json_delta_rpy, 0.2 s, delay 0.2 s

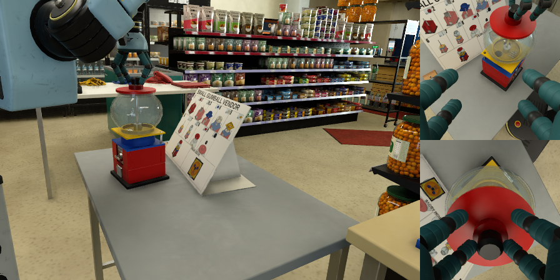R 351 -27 328, 1 0 -100, -53 85 0, 42, tips 19 -29 131, 19 29 131, -19 21 131, -19 -22 131. L 341 214 388, 27 -71 -65, -93 -36 0, 64, tips 19 40 131, 19 -40 131, -19 -40 131, -19 40 131. Base. Camera -263 -770 432, 77 56 -30, 60 -80 3

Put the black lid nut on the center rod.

{"right": {"position": {"x": 7.4, "y": -0.9, "z": 0.2}, "rotation": {"roll": 0.0, "pitch": 0.1, "yaw": 24.2}, "grip": 0.42, "thumb": {"thumb_x": 0.0, "thumb_y": 1.1, "thumb_z": 0.0}, "middle": {"middle_x": 0.0, "middle_y": 5.2, "middle_z": 0.0}, "ring": {"ring_x": 0.0, "ring_y": -5.8, "ring_z": 0.0}}}
